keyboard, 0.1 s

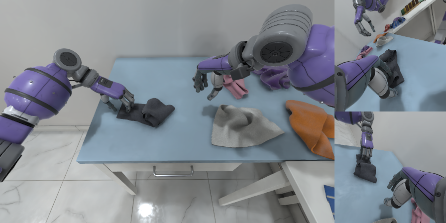R 115 301 314, 1 100 0, -58 1 81, 28, tips 15 25 124, 21 69 125, 4 69 125, -13 69 121. L -179 427 351, 11 99 -1, -99 11 8, 40, tips 15 -19 124, 21 -74 126, 4 -75 125, -13 -75 121. Base. Head 0 52. Camera 1264, 0 78 62, 100 0 0

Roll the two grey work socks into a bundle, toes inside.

R> x1
